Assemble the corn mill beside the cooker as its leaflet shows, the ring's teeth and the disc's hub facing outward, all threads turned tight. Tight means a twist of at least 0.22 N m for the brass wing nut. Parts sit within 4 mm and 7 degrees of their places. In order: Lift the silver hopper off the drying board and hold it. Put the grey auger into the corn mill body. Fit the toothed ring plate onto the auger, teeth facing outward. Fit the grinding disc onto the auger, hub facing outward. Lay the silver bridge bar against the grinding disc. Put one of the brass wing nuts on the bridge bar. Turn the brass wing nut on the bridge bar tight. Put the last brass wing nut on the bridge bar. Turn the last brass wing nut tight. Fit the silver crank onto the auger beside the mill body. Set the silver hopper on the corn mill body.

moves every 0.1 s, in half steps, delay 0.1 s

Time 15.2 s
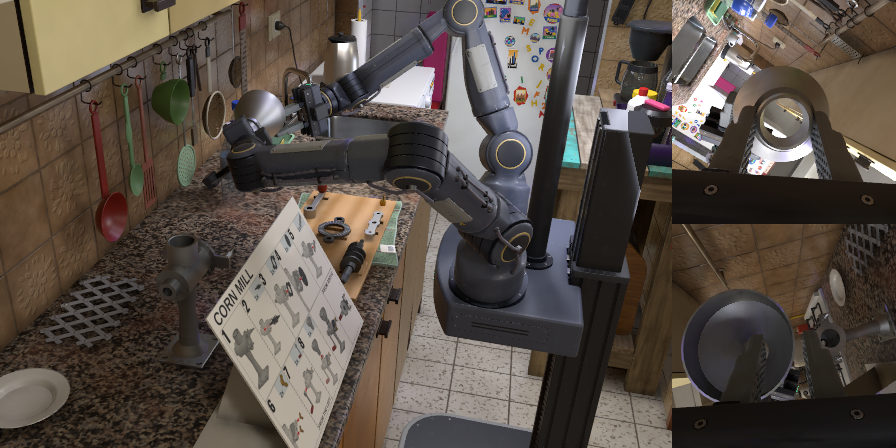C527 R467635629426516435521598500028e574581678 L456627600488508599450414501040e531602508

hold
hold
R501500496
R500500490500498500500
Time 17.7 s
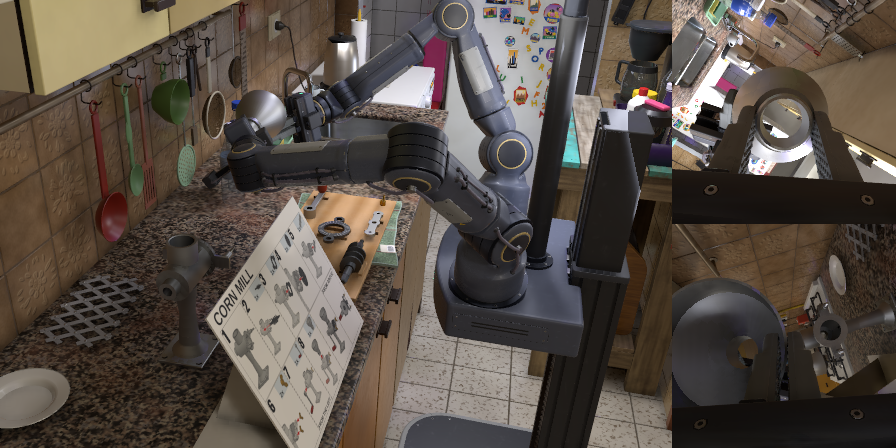C527 R463637619429516432523597499005e568583676 L456627600488508599451413501041e531602508

hold
hold
hold
hold
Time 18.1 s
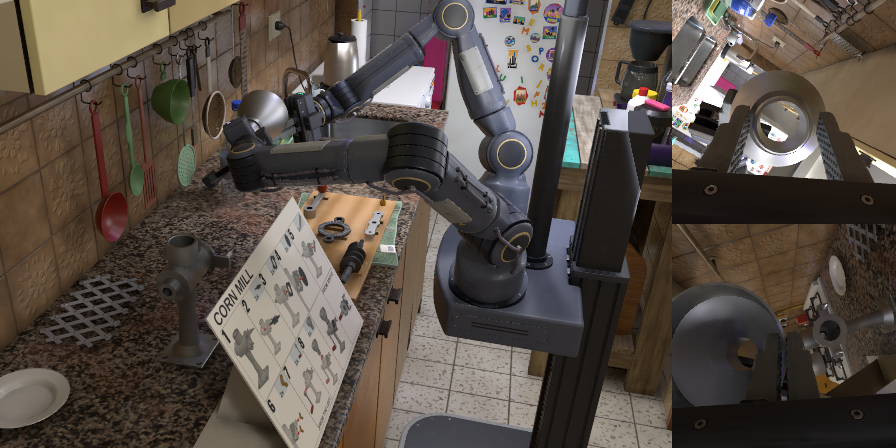C527 R463638619429515431522598499004e568583676 L456627600488508599450413501062e530602508

hold
R503496505 L501500498
R507494513 L499500488
R513494530 L502506481497502503500
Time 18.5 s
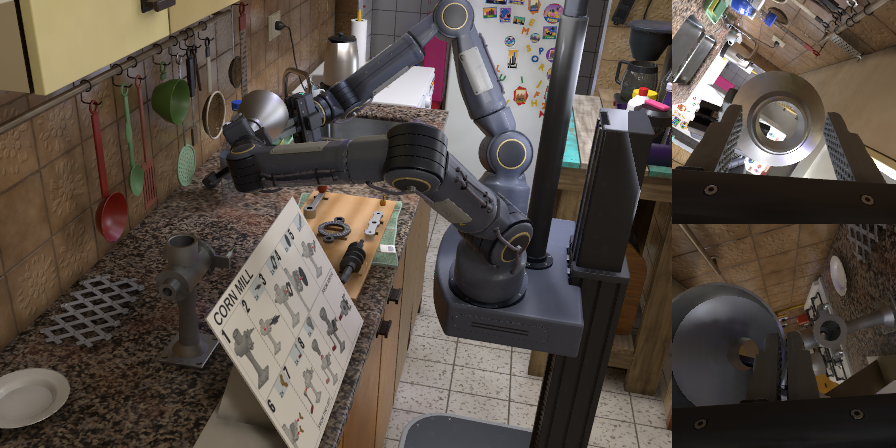C527 R464637620429515431521598499004e568583676 L455627599488508599450414501062e530602508

R521496555503498503500 L509516479490508509500
R531502579508496506500 L524528490477516516500
R541508595512492509500 L546546512463528525500
R547512602515492513500 L566558534454542533500
